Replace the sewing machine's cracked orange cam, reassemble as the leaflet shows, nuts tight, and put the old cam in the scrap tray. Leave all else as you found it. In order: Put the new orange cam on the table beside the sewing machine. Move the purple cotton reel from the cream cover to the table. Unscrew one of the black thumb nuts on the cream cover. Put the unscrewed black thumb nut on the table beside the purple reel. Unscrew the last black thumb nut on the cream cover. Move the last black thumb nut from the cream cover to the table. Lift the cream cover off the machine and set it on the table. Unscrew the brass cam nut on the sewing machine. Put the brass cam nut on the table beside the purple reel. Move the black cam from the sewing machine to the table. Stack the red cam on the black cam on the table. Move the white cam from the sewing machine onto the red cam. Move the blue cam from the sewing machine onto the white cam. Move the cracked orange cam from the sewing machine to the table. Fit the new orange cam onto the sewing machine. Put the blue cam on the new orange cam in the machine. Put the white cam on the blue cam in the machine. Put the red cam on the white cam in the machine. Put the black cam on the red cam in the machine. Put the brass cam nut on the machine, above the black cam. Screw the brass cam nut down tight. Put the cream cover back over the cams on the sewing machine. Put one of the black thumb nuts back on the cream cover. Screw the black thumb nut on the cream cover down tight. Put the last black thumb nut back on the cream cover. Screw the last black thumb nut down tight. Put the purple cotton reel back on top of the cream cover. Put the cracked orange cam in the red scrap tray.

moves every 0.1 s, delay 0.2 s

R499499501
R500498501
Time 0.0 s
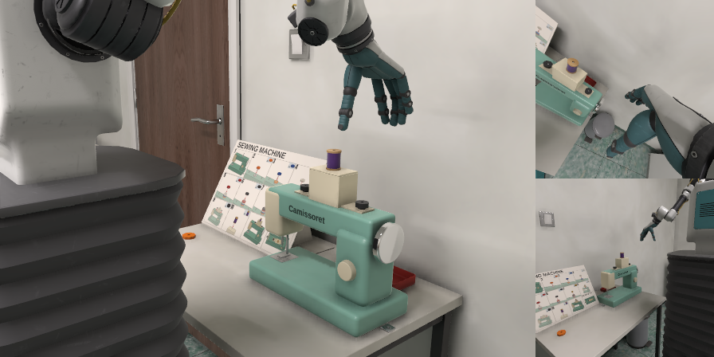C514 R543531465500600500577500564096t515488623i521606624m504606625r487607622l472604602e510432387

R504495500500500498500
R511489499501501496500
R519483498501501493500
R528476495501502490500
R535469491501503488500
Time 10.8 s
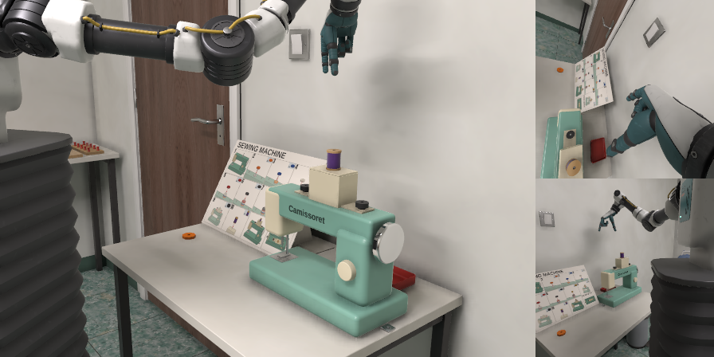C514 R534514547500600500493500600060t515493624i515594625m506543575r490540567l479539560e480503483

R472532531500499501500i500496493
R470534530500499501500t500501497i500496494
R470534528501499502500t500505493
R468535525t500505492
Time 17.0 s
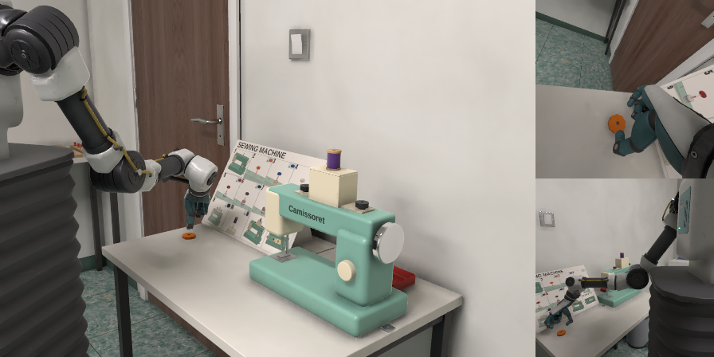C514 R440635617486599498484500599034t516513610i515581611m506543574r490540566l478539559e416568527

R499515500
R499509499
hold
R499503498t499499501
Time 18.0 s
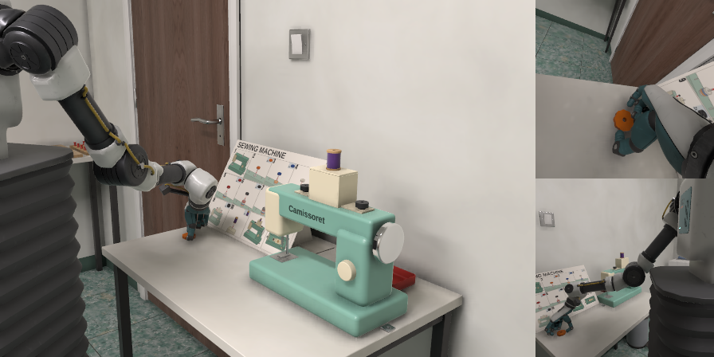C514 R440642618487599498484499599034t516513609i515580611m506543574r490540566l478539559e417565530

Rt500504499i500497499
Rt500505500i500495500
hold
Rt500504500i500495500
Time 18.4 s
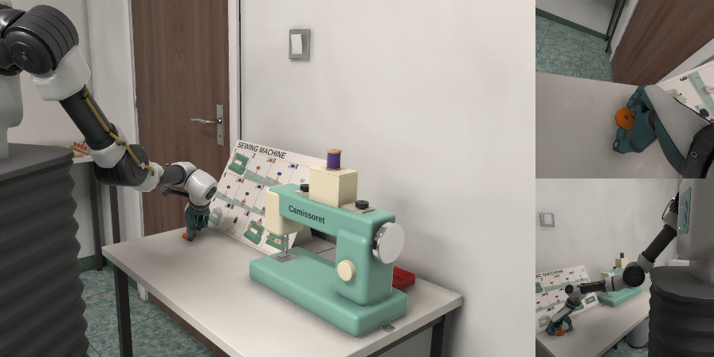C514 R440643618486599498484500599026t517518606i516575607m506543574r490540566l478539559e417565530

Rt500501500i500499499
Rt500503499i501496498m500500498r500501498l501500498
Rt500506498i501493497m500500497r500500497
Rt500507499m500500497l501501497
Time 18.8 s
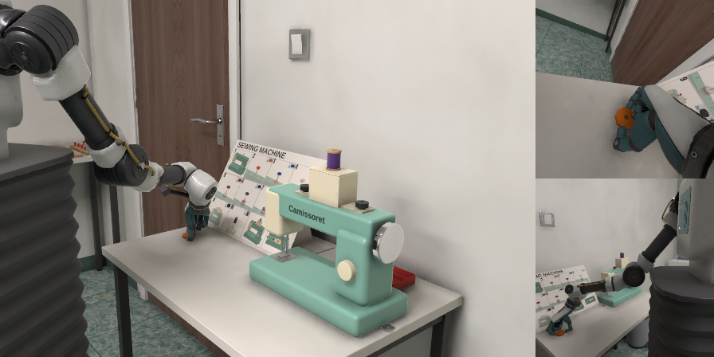C514 R440643618486599498484499599023t516520606i517572608m506543574r490540566l478539559e417565530

Rt500508499i501492498m500500497r500500497
Ri501492498m500500497r500500497l501500498
Rt501508498m500500497r500500497l500500498
Rm500500497r500500497l500500498
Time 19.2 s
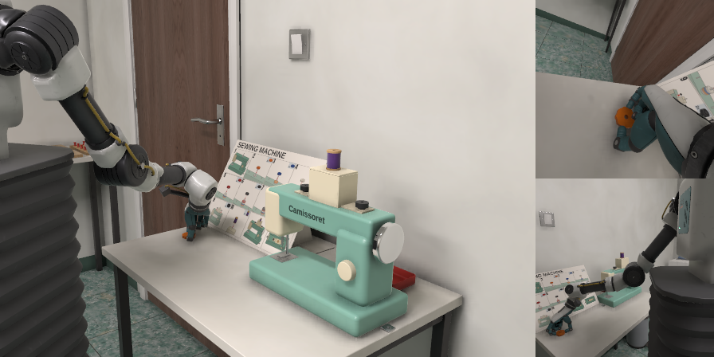C514 R440643617486599498484500599022t516521606i517571607m506544570r490540563l479540556e417565530

hold
R498496499m500500497r500501497l500501498
R498492499
R499486500m500500497r500501498l500501498
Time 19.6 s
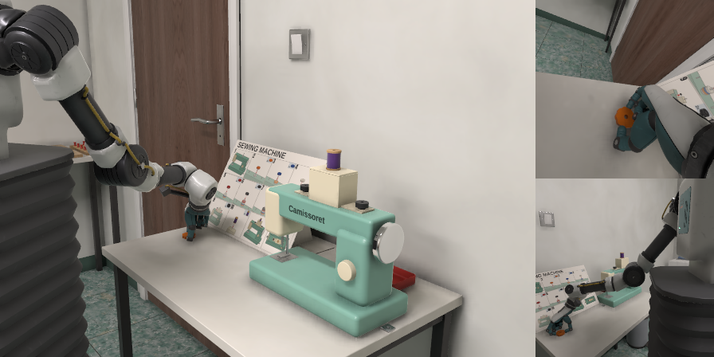C514 R439642617486599498484500599022t517521607i517572607m506544566r490541559l478541553e417566530

R500483498
R500482490m500501498r500501498l500501498
R500482480
R500481467499498500500
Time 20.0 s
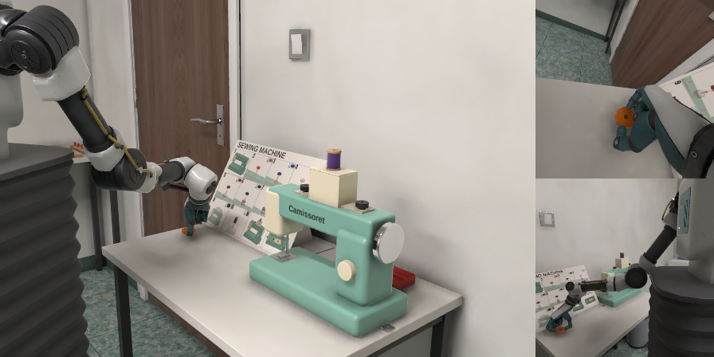C514 R440636615486599498484499599022t517521607i517572607m506544563r490542557l478542551e416568526

R501478459499497500500r499502499
R501479457498497500500
R500482461498497501500
R500487471
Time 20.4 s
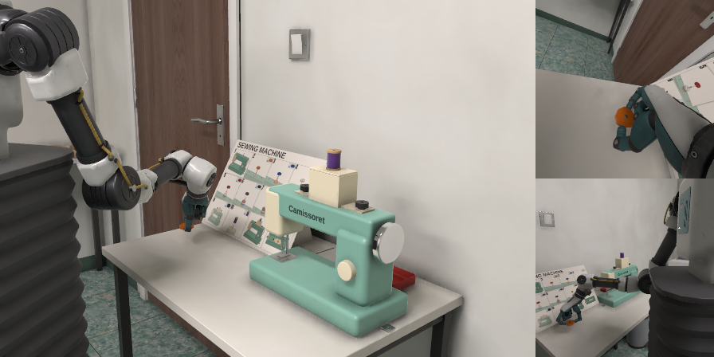C514 R440629601487599497481501598022t517521607i517572607m506545563r490543555l478542551e417576509

R500491482
R499495492
hold
R499499500
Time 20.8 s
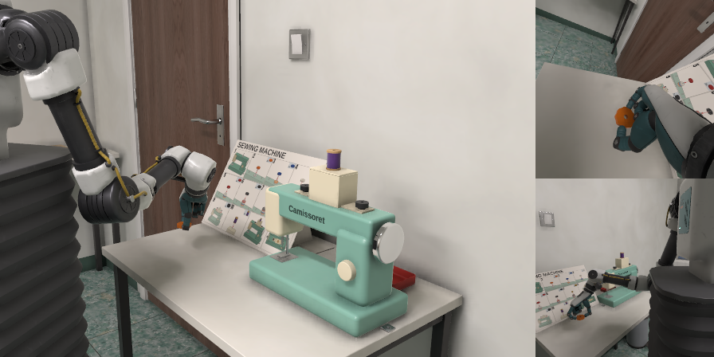C514 R441625592486599496479501598022t517521607i517572607m506545563r490543555l478542551e418577500

hold
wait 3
R500499500
hold
hold
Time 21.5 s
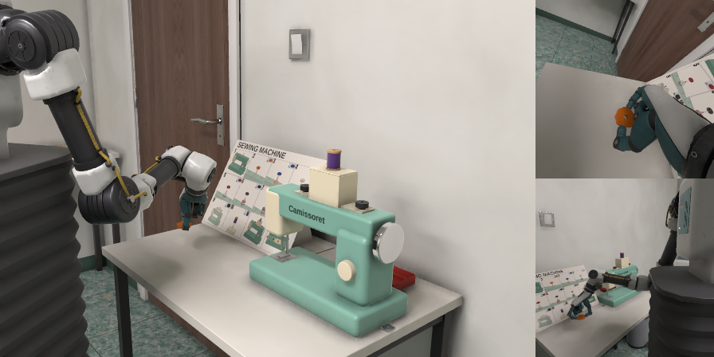C514 R441625592486599495479502598022t517521607i517572607m506545563r490543555l478542551e419577501

hold
B498499499
B493495494
B486489488
B479484482
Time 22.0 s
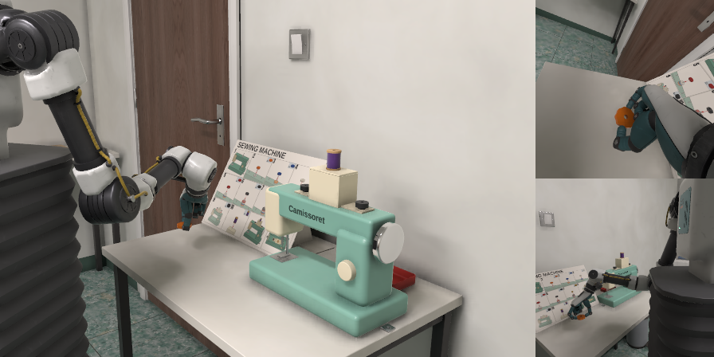C514 R441625592486599495480502598022t517521607i517572607m506545563r490543555l478542551e419577499

B474480476
B469477472
B465474469
B464473469
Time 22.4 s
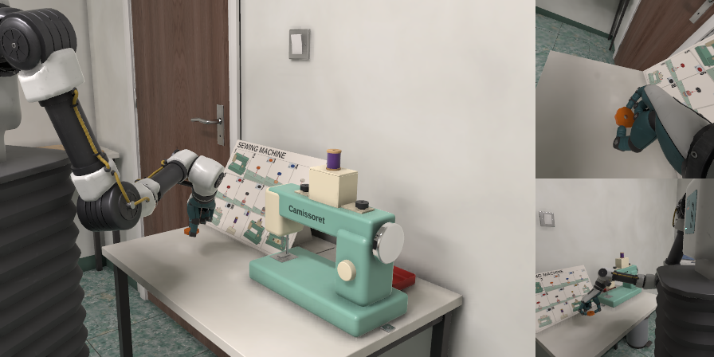C514 R451625574486599496486502599022t517521607i517572607m506545563r490543555l478542551e424577480

B464473469
B465475470
B469478473
B474481477
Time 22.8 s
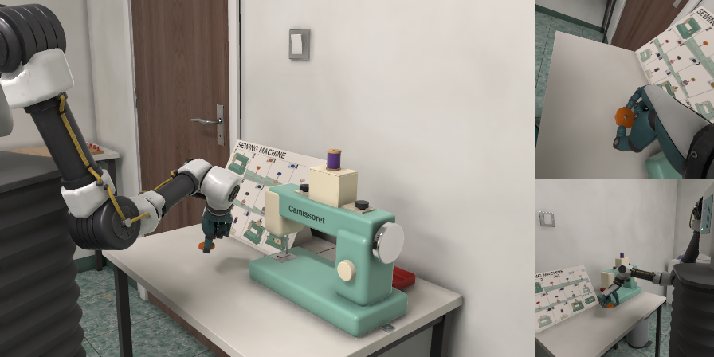C514 R466625542485599498496501600022t517521607i517572607m506545563r490543555l478542551e428577456

B481485483
R499500503 B487490488
hold
hold
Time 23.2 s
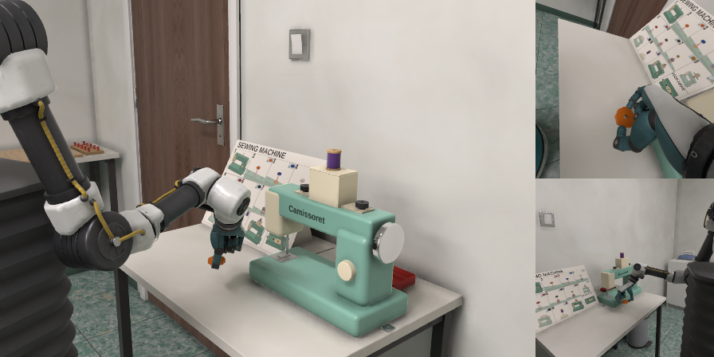C514 R471625526486599499501501600022t517521607i517572607m506545563r490543555l478542551e429577442

hold
hold
hold
hold
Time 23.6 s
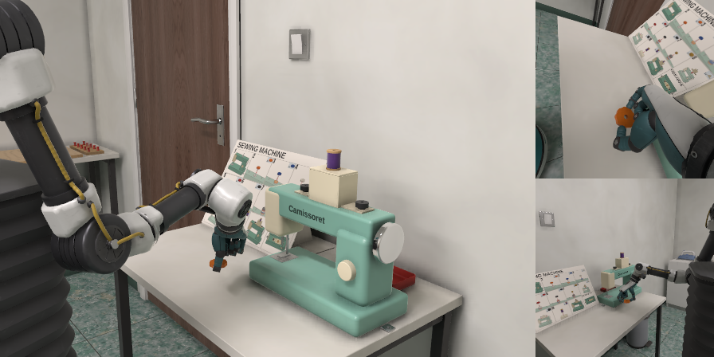C514 R472625526486599499502502600022t517521607i517572607m506545563r490543555l478542551e429577441

hold
hold
hold
hold
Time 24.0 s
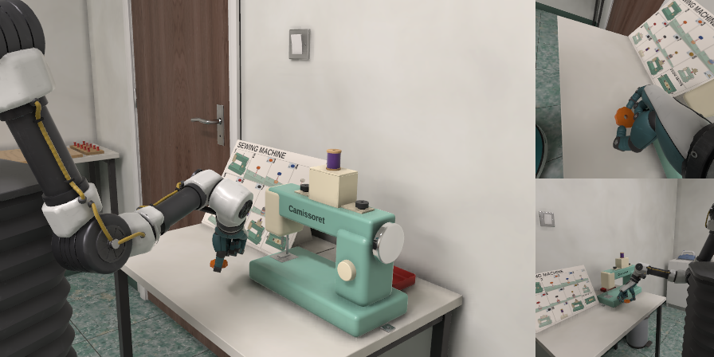C514 R472625525486599499502502600022t517521607i517572607m506545563r490543555l478542551e430577441

hold
R502503501
R504509503
R507519504
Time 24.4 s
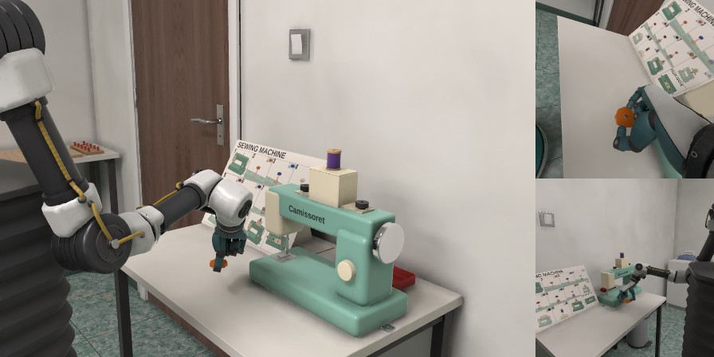C514 R472625526485599499502502600022t517521607i517572607m506545563r490543555l478542551e430577442

R507526504
R505528502
R501524501
R499517500
